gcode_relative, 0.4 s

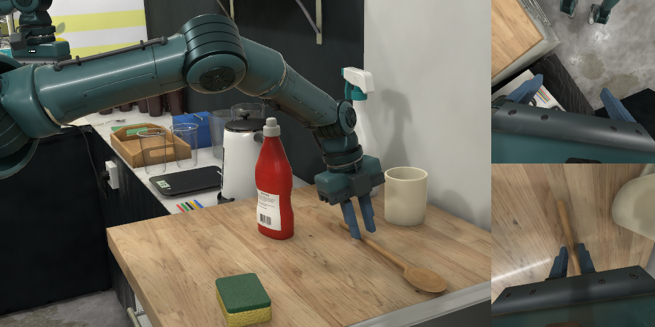R 426 -664 27, 6 -23 -97, 68 -71 21, 21. L 416 -23 243, 0 0 -100, 0 100 0, 110. Camera -568 -845 480, 88 35 -31, 36 -93 -5

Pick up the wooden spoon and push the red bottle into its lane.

T1 G91 G1 X-0.4 Y0.0 Z-10.1
